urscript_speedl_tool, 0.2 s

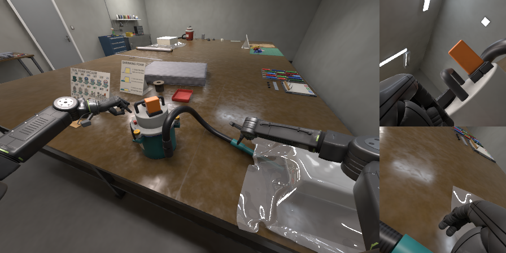R 285 502 482, -12 99 12, 70 0 71, 63, tips 13 1 104, 20 77 105, 5 77 105, -9 34 56, -18 33 50. L -273 320 482, 53 76 36, -63 65 -43, 0, tips 17 -37 68, 14 -40 104, 5 -37 63, -8 -33 55, -18 -32 50. Base. Head 0 40. Camera 573, 0 65 76, 100 0 0

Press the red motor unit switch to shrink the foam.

speedl(in_tool([-0.025, -0.011, 0.105, -0.02, 0.02, -0.06]), a=5) # right
rq_move(55) # right
set_thumb([0.000, 0.000, 0.000]) # right
set_index([0.000, 0.000, 0.000]) # right
set_middle([0.000, 0.000, 0.000]) # right
set_ring([0.000, 0.000, 0.000]) # right
set_little([0.000, 0.000, 0.000]) # right
speedl(in_tool([0.000, 0.000, 0.000, 0.00, 0.00, 0.00]), a=5) # left
rq_move(255) # left
set_thumb([0.000, 0.000, 0.000]) # left
set_index([0.000, 0.000, 0.000]) # left
set_middle([0.000, 0.000, 0.000]) # left
set_ring([0.000, 0.000, 0.000]) # left
set_little([0.000, 0.000, 0.000]) # left
set_base([0.000, 0.000, 0.00])
set_head([0.00, 0.00])
